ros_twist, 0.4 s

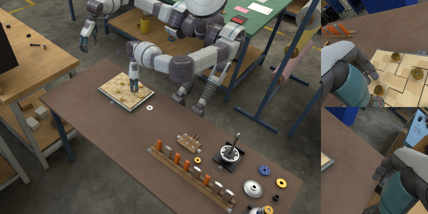R 579 -556 206, 0 0 -100, 99 17 0, 79, tips 21 8 153, 30 108 155, 6 107 155. L 563 -179 73, 1 0 -100, -64 -77 -1, 39, tips 21 -27 153, 30 -87 154, 6 -87 155. Base. Camera 1453 703 1243, -55 -40 -73, -64 77 6

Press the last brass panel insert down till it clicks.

right_twist: {linear: {x: 0.000, y: 0.000, z: 0.000}, angular: {x: 0.00, y: 0.00, z: 0.00}}
right_gripper: {position: 0.079}
right_thumb: {thumb_x: 0.000, thumb_y: 0.000, thumb_z: 0.000}
right_index: {index_x: 0.000, index_y: 0.000, index_z: 0.000}
right_middle: {middle_x: 0.000, middle_y: 0.000, middle_z: 0.000}
left_twist: {linear: {x: -0.048, y: -0.026, z: -0.015}, angular: {x: 0.01, y: 0.04, z: 0.00}}
left_gripper: {position: 0.039}
left_thumb: {thumb_x: 0.000, thumb_y: -0.003, thumb_z: 0.000}
left_index: {index_x: 0.000, index_y: 0.000, index_z: 0.000}
left_middle: {middle_x: 0.000, middle_y: 0.000, middle_z: 0.000}
cmd_vel: {linear: {x: 0.000, y: 0.000}, angular: {z: 0.000}}
